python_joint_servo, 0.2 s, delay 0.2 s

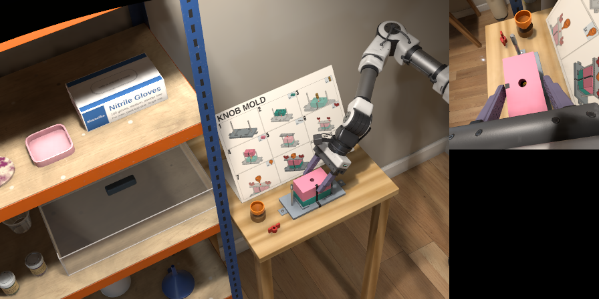R joints 40 98 -90 130 -116 58 55, 669 261 82, 44 47 -77, 72 -69 -1, 66. Torso joints 604. Base. Camera 405 1450 1611, 28 -61 -75, -94 -32 -9
arm.servo_j([0.698, 1.709, -1.577, 2.275, -2.018, 1.005, 0.954])
arm.gripper.move(0.066)
torso.move(0.604)
base.move(0.000, 0.000, 0.000)

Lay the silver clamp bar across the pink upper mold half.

arm.servo_j([0.710, 1.745, -1.511, 2.267, -1.932, 1.021, 0.922])
